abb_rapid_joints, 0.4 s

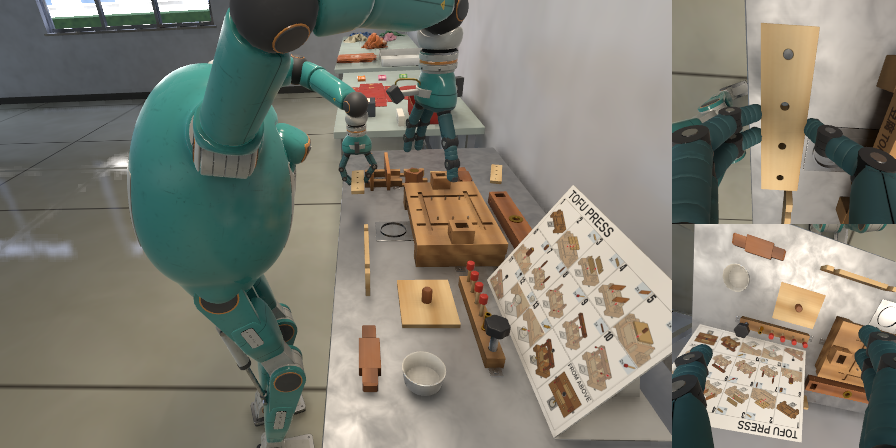R joints -6 134 26 109 132 -81 -60, 350 -336 1138, 0 0 -100, 0 100 0, 126, tips 0 -75 146, 12 74 147, -12 74 147. L joints 76 64 -77 119 -100 78 54, 385 192 868, 1 1 -100, 95 -31 0, 34, tips 0 26 145, 12 -26 147, -12 -26 146. Torso joints 481. Base. Camera 9 -963 1418, 21 84 -51, 96 -28 -5
T_ROB_R: MoveAbsJ [-6.5,133.9,26.1,109.1,132.4,-81.4,-60.2], vmax, fine, tool0;
T_ROB_R: g_MoveTo 126.1;
T_ROB_R: Set_thumb [0.0,-74.9,145.6];
T_ROB_R: Set_index [11.5,73.6,146.7];
T_ROB_R: Set_middle [-11.5,73.6,146.7];
T_ROB_L: MoveAbsJ [76.5,63.6,-77.1,118.6,-99.7,78.4,54.3], vmax, fine, tool0;
T_ROB_L: g_MoveTo 34.5;
T_ROB_L: Set_thumb [0.0,25.7,145.0];
T_ROB_L: Set_index [11.5,-25.8,146.7];
T_ROB_L: Set_middle [-11.5,-26.0,146.2];
Set_torso [481.2];
Set_base [0.0,0.0,0.0];

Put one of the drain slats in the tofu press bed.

T_ROB_R: MoveAbsJ [-6.4,133.9,26.1,109.2,132.4,-81.4,-60.1], vmax, fine, tool0;
T_ROB_L: MoveAbsJ [76.4,63.6,-77.1,118.6,-99.8,78.3,54.3], vmax, fine, tool0;
T_ROB_L: g_MoveTo 19.6;
T_ROB_L: Set_thumb [0.0,8.5,139.6];
T_ROB_L: Set_index [11.5,-11.4,143.0];
T_ROB_L: Set_middle [-11.5,-12.6,142.8];
Set_base [1.5,13.9,-3.3];
